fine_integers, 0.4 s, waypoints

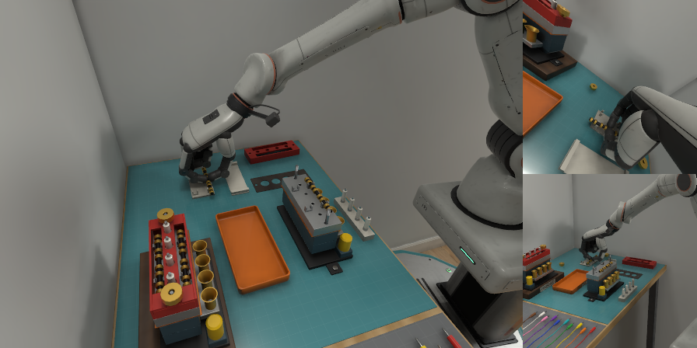R 753 -142 12, 9 1 -100, 98 16 9, 0, tips 25 55 154, 27 76 156, 9 61 97, -14 57 86, -30 57 78. Base. Camera 713 451 462, -13 -80 -59, -99 15 1
75340,-14248,1225,20018,23448,1006,0,2495,5481,15435,2719,7604,15623,929,6121,9662,-1360,5708,8639,-2976,5716,7762,0,0,0

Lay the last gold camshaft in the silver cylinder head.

73434,-12355,5186,20102,23545,638,0,2495,5781,15236,2720,7403,15523,931,6238,9105,-1455,5833,8113,-3006,5856,7356,12,0,-1
